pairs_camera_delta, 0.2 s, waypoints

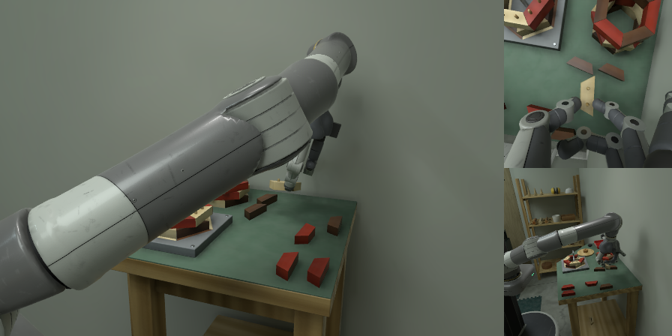R 93 24 890, -27 91 30, 23 -25 94, 18, tips 0 -24 175, 30 126 155, 0 18 178, -30 -25 119. Camera 336, 1 -97 -25

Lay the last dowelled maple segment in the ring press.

position x=-54 y=-11 z=-12 rotation rx=-0.3 ry=-5.2 rz=-1.7 grip=-15 thumb thumb_x=+0 thumb_y=+10 thumb_z=-4 index index_x=+0 index_y=+0 index_z=+1 middle middle_x=+0 middle_y=-13 middle_z=-5 ring ring_x=+0 ring_y=+0 ring_z=+0
